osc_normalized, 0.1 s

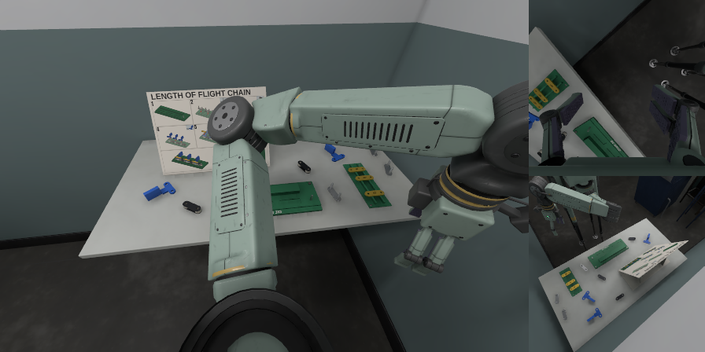R 387 -300 195, 6 -12 -99, -82 57 -12, 103. Base. Camera 237 -7 530, 70 -6 -71, -8 -100 0

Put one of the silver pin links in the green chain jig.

[0.125, 0.001, -0.046, -0.047, -0.002, 0.094, -0.56, 0.000, 0.000, 0.000]
